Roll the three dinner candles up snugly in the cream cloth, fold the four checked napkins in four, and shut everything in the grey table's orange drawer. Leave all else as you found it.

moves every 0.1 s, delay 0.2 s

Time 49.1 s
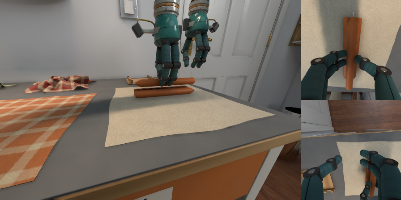C520 R538502350500600500525500403040t500471645i512528646m488528646e598456305 L511513323501600499475501597016t500517645i512484646m488484646e443465294 E488520

L500503500
L500503500
L500502500
L500502500
hold
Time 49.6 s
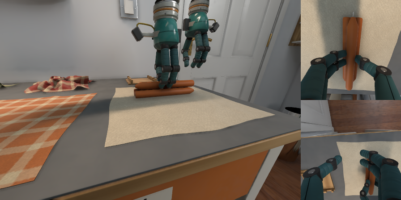C520 R538502350500600500525500403040t500471645i512528646m488528646e598456305 L511515323501600500475501597016t500517645i512484646m488484646e442466294 E488520

hold
hold
hold
L500501500t500492497i500506498m500506498
Lt500497499i500502499m500502499
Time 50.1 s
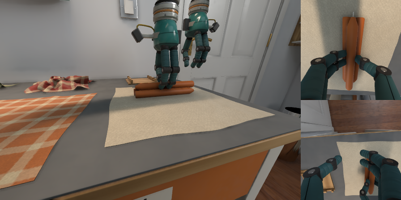C520 R538502350500600500525500403040t500471645i512528646m488528646e598456305 L511516323501600500475501597016t500517645i512484646m488484646e442467294 E488520

Lt500501500i500499500m500499500
Lt500502500i500498500m500498500
Lt500503500i500497500m500497500
Lt500503500i500497500m500497500
Li500497500m500497500
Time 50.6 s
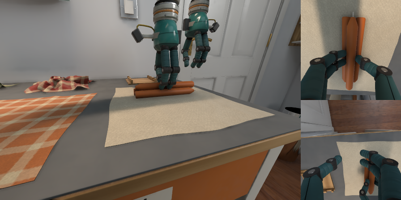C520 R538502350500600500525500403040t500471645i512528646m488528646e598456305 L511516323501600500475501597019t500518646i512482646m488482646e442467294 E488520

Li500497500
Lm500498500
Li500499500
Li500501500
hold
